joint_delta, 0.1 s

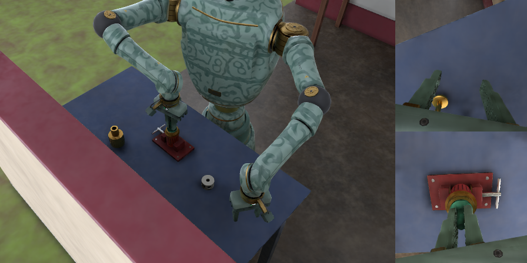R joints 111 17 -112 105 -105 83 -115, 423 -43 118, -1 -1 -100, -9 -100 1, 11. L joints 102 35 -116 57 -98 85 -146, 609 335 80, 0 -1 -100, 65 -76 1, 60. Torso joints 322. Base. Camera 1171 455 1099, -59 -31 -75, -47 88 1

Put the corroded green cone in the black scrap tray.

R501499500499500501500497 L500501500503499498503500 B500500500
